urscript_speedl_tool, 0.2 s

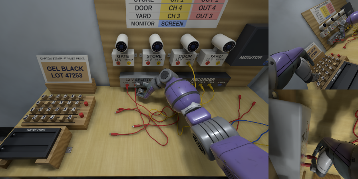R -1 448 498, -91 15 40, 8 98 -17, 0, tips 15 35 106, 19 55 108, 6 45 62, -10 43 56. L -460 293 204, 14 93 35, -35 38 -86, 17, tips 15 -24 124, 16 -69 125, 6 -43 74, -10 -40 66. Base. Head 0 43. Camera 516, 0 68 74, 100 0 0

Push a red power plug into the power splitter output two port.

speedl(in_tool([0.012, 0.000, 0.003, 0.00, 0.00, 0.00]), a=5) # right
rq_move(255) # right
set_thumb([0.000, 0.000, 0.000]) # right
set_index([0.000, 0.000, 0.000]) # right
set_middle([0.000, 0.000, 0.000]) # right
set_ring([0.000, 0.000, 0.000]) # right
speedl(in_tool([0.000, 0.000, 0.000, 0.00, 0.00, 0.00]), a=5) # left
rq_move(210) # left
set_thumb([0.000, 0.000, 0.000]) # left
set_index([0.000, 0.000, 0.000]) # left
set_middle([0.000, 0.000, 0.000]) # left
set_ring([0.000, 0.000, 0.000]) # left
set_base([0.000, 0.000, 0.00])
set_head([0.00, 0.00])
